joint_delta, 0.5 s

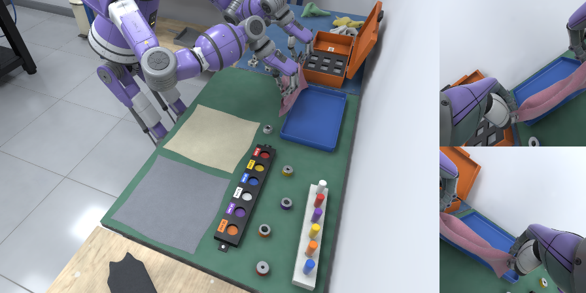R joints 84 36 -63 102 31 -77 58, 601 -115 138, 11 0 -99, 99 0 11, 0, tips 16 41 122, 21 55 124, 4 57 124, -12 53 122. L joints 67 17 -36 100 12 -88 37, 601 83 137, 10 0 -99, -99 0 -10, 2, tips 16 -40 122, 21 -57 124, 4 -58 125, -13 -54 122. Torso joints 437. Base. Camera 728 -946 731, -27 63 -73, 92 39 0

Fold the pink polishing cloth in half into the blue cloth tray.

R458556488683470412588500t500505499i500497499m500499499r500501500 L411547503691483410539498t501494498i500504499m500502499r500500500 T499
